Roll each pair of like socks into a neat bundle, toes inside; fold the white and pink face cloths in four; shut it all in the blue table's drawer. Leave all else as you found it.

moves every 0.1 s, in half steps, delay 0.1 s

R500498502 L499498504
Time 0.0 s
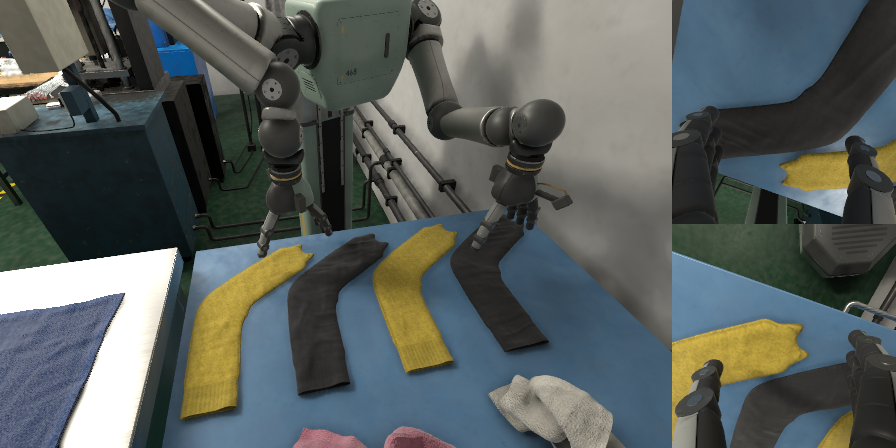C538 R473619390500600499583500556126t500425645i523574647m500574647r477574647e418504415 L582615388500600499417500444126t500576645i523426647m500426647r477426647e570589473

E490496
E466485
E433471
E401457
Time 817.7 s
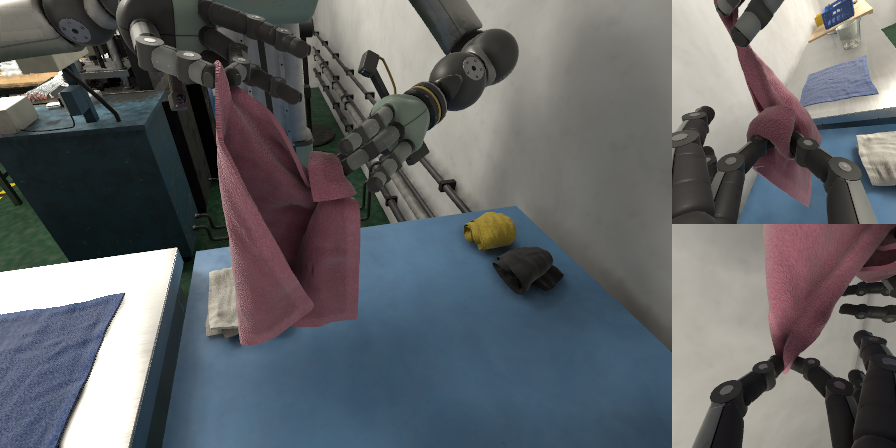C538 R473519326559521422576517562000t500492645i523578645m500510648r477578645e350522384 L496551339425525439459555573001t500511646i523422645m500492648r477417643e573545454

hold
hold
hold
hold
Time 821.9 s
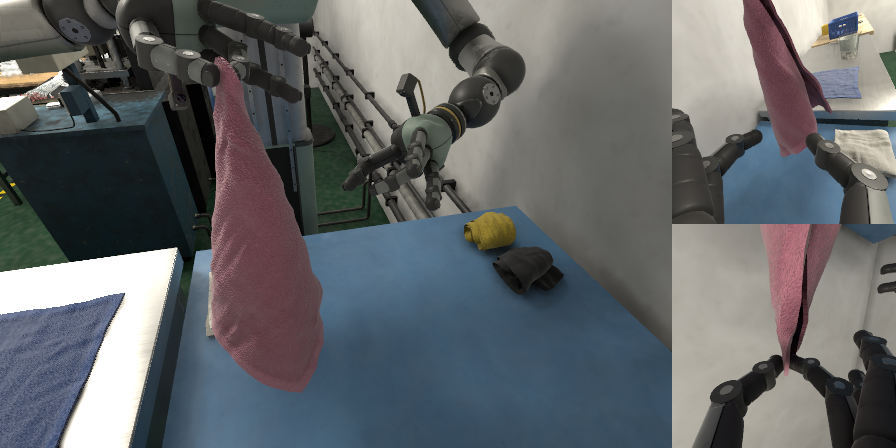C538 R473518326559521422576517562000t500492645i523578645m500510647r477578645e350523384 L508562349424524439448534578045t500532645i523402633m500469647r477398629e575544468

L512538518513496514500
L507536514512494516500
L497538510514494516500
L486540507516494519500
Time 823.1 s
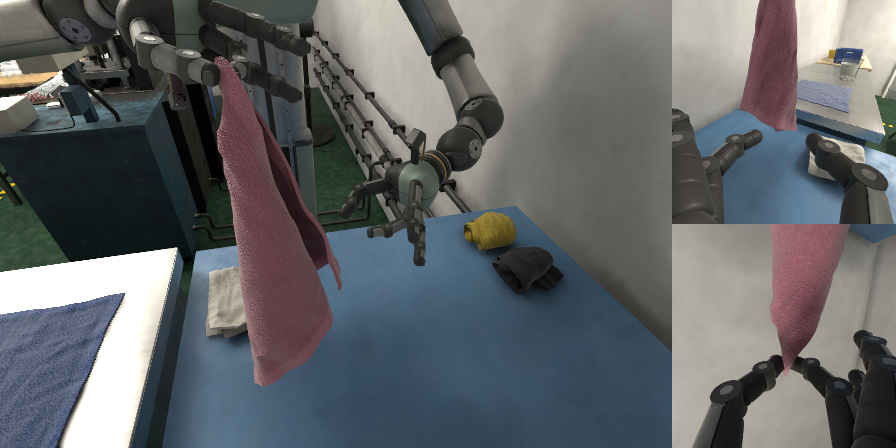C538 R473518326559521422576517562000t500492645i523578645m500510647r477578645e350523384 L507579352424517438437503578045t500532645i523402633m500469647r477398629e567551472

L499498502
hold
hold
hold
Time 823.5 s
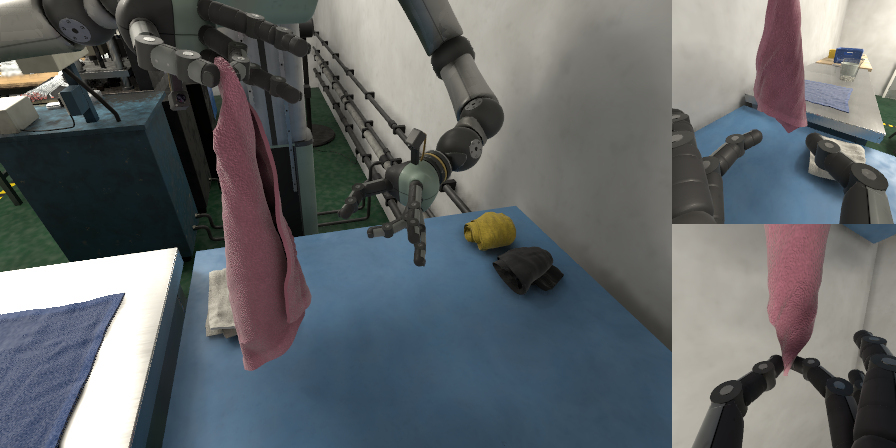C538 R473518326559521422576517562000t500492645i523578645m500510647r477578645e350523384 L507579352424517438437503578045t500532645i523402633m500469647r477398629e567551472

hold
hold
hold
hold
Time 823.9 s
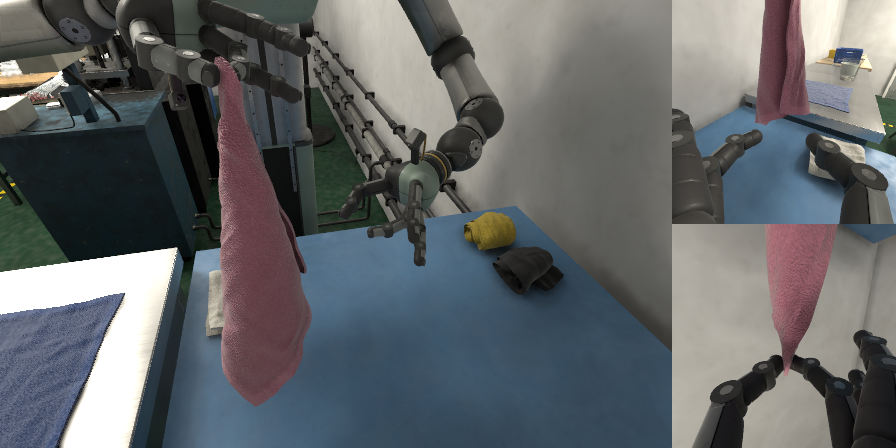C538 R473518326559521422576517562000t500492645i523578645m500510647r477578645e350523384 L507579352424517438437503578045t500532645i523402633m500469647r477398629e567551472

hold
hold
hold
hold
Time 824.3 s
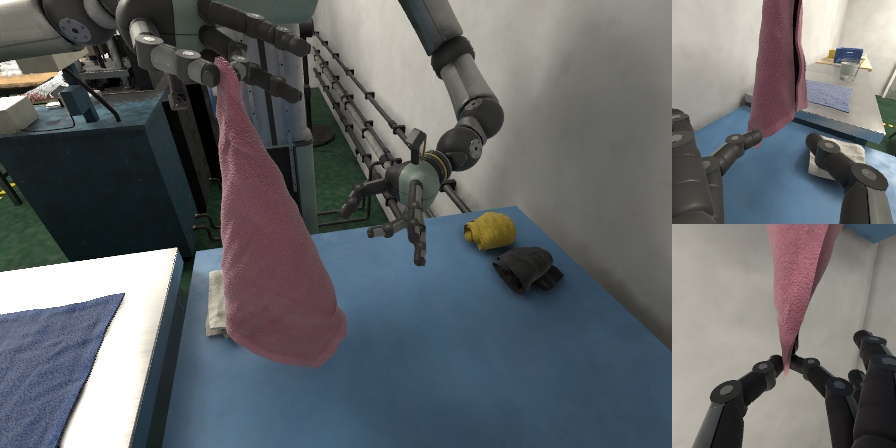C538 R473518326559521422576517562000t500492645i523578645m500510647r477578645e350523384 L507579352424517438437503578045t500532645i523402633m500469647r477398629e567551472

hold
hold
hold
hold
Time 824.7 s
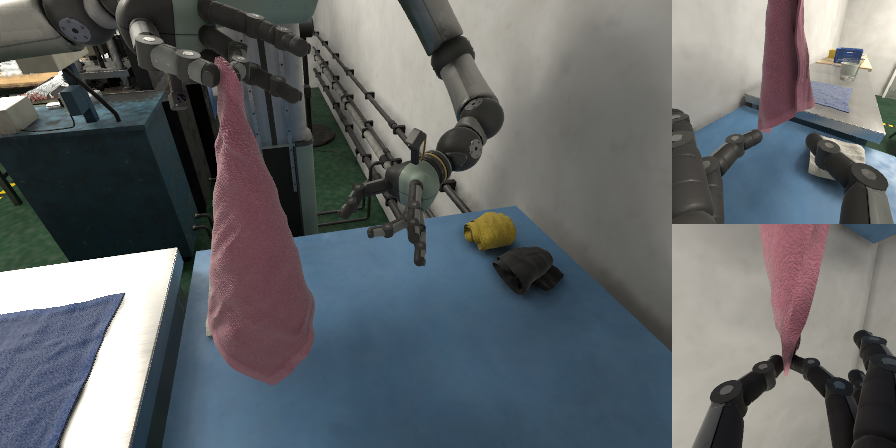C538 R473518326559521422576517562000t500492645i523578645m500510647r477578645e350523384 L507579352424517438437503578045t500532645i523402633m500469647r477398629e567551472

hold
hold
hold
hold
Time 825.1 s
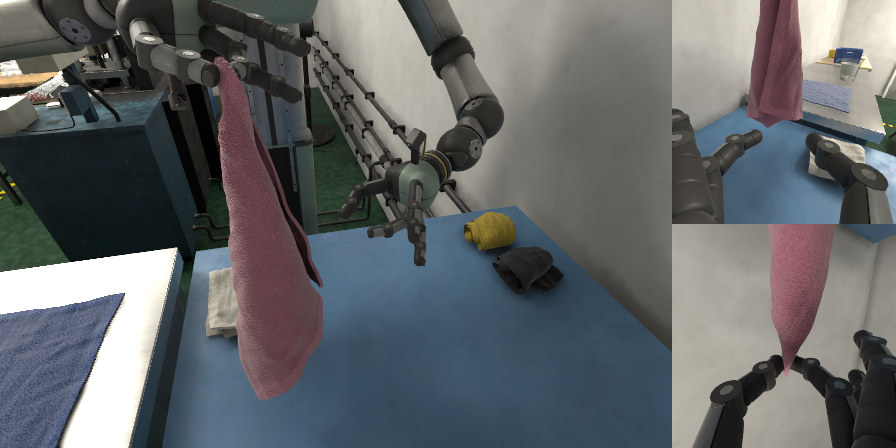C538 R473518326559521422576517562000t500492645i523578645m500510647r477578645e350523384 L507579352424517438437503578045t500532645i523402633m500469647r477398629e567551472

hold
hold
hold
hold
